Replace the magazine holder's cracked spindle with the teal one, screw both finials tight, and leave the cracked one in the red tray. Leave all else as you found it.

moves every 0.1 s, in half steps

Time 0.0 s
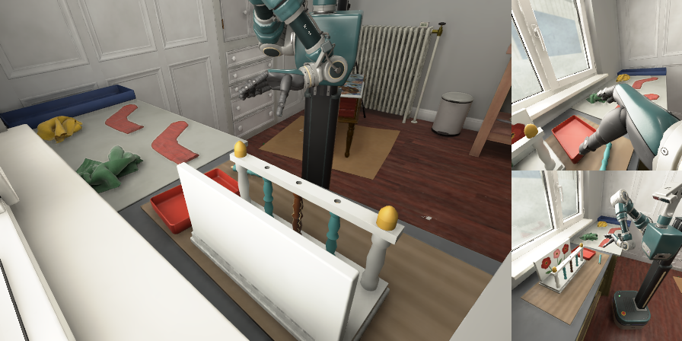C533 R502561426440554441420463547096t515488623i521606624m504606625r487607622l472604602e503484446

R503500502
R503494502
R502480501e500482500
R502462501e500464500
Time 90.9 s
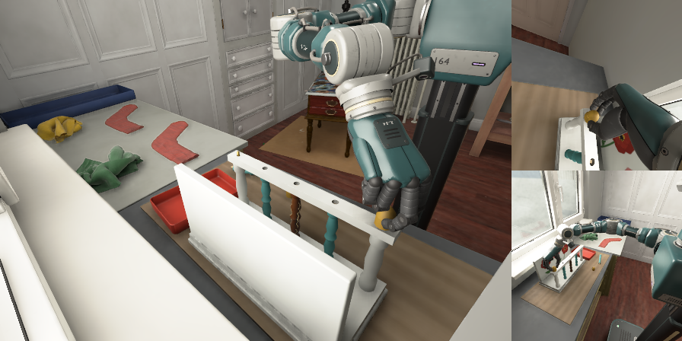C533 R544569321500600501533501406018t516530624i525563626m506562626r490541557l479541552e524523425

R502500501498408499500t501519494r499501499l500501499e529516449
R502498501500400500500
R502498501500400500500
R502500501498422499500r500502499
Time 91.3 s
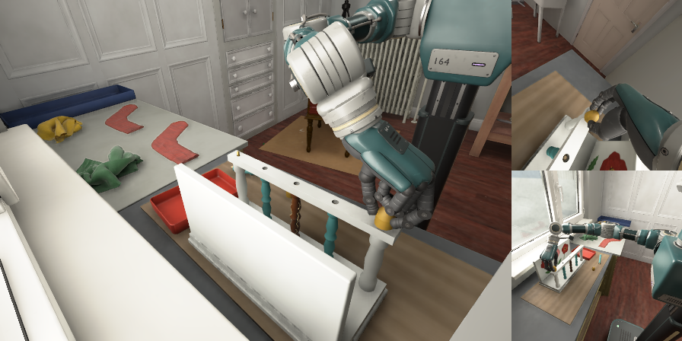C533 R544569321499600500585501447018t516530624i525563626m506562626r490542556l478542551e532526412

R502498501500444500500
R502498501500456500500
R500500500502458501500
R500500500500460500500t501517495i497487496m500491496
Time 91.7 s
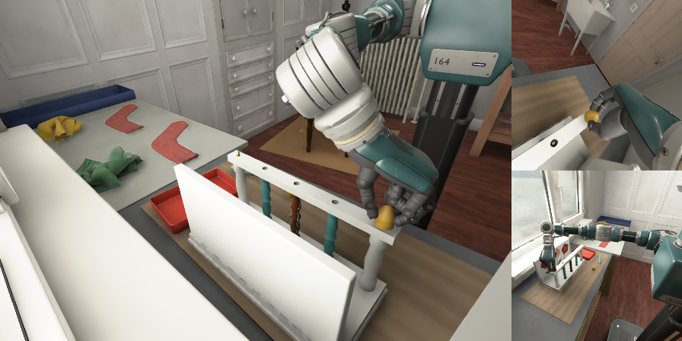C533 R544568321500600500598500480018t516530624i525564626m506562626r490543555l478542551e543523400

R502500501502472501500t500507498i499494498m500496498
R504500505502488501500t500499500i501500500m500501500
R504500505i500501500
Rt500499500i500502500m500502500
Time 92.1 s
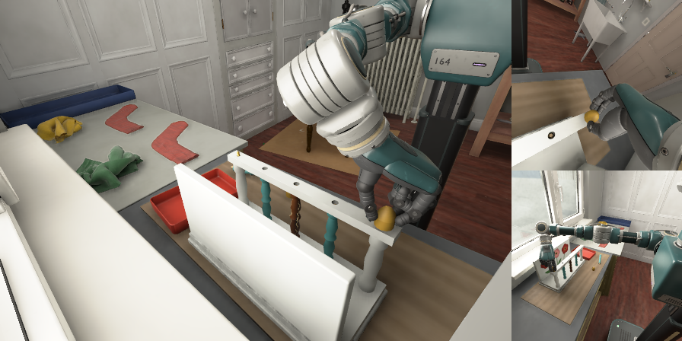C533 R543568320500600500600500492021t516528624i526565626m506564626r490543555l478542551e551521393

Rt500498500i499502500m500502500
Rt500496500i500503500m500503500
Rt499495500i499505499m500505499r500498504l500498504
Rt499498500i499503499r500499503l500499503
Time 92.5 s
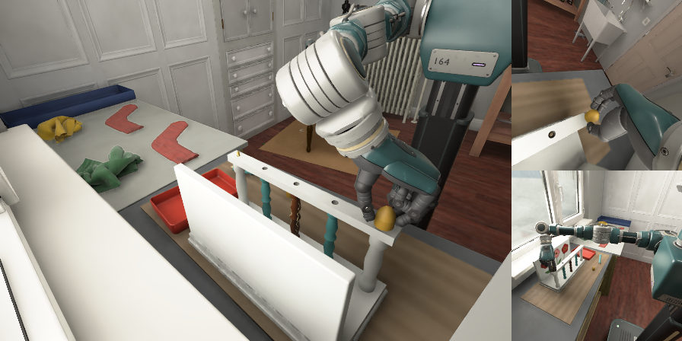C533 R543568320500600500600500492028t516525624i525569626m506568626r490542556l478541552e551521393

Rt499498500m500503500r500498506l501498506
R503498502500502500500t500498500i499502500m500503500
R502498501500504500500l500500503
R504498501r500500502l500500502
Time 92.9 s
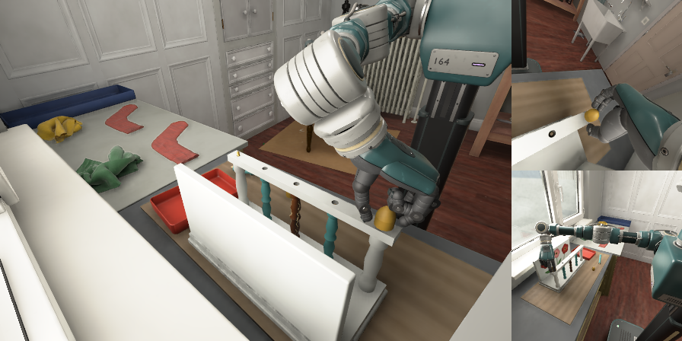C533 R543568320500600500600500490034t515523624i524572625m506572625r490541562l479539557e552520392

R505498504499508502500t500499500r500500502l500500502
R504498505499522502500r500500502
R501500508500536500500r500500502e428518559
R504500505500544500500r500500502
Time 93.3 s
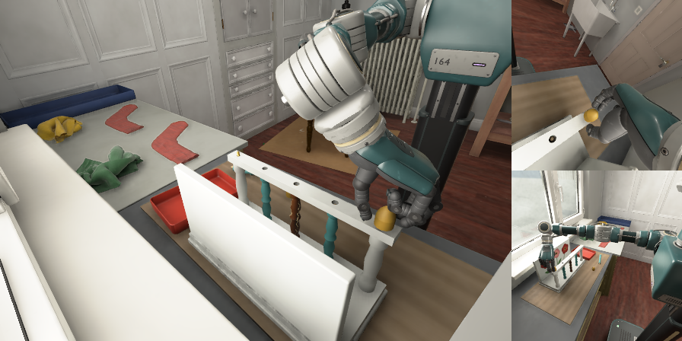C533 R543568320499600500597501477035t515522624i523572625m506572625r490541565l478539559e542523400

R505498504500544500500
R506498502500552500500
R504498501500574500500
R503500502500592500500e444496581
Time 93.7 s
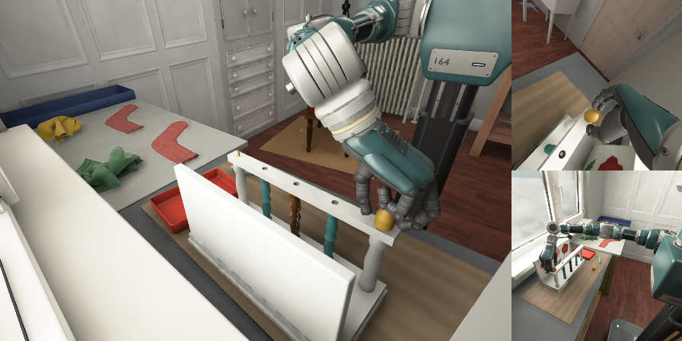C533 R543569320499600501580501441035t515522624i523572625m506572625r490540566l478539559e531525413

R503498502500596500500
R506498502500592500500
R507498500500588500500
R506500499500586500500
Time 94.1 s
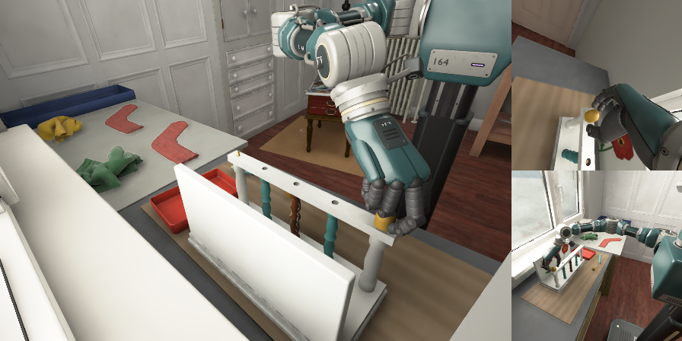C533 R544569321499600501535501406035t515522624i523572625m506572625r490540566l478539559e524520425

R503500500500584500500e499482502
R503502500500590500500
R502502501500602500500
R503498500500610500500t500504500i500495500m500496500
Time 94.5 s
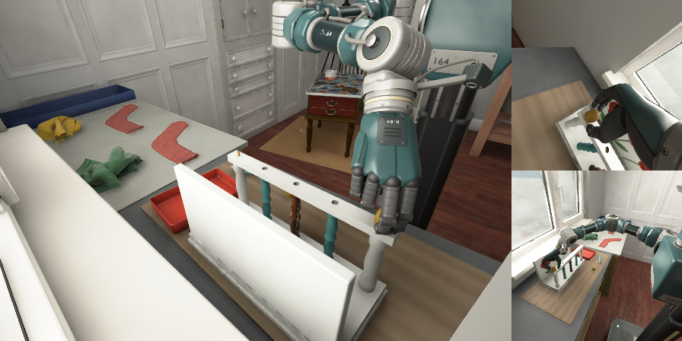C533 R544569322500600501465501406035t515522624i523572625m506572625r490540566l478539559e525516423

R504498498502616501500t500510500i500490500m500490500
R504498498502596501500t500511500i500488500m500489500
R503498500502552501500t500503500i500497500m500498500
Rt502505498i500499499m500501499r500500499l501500499
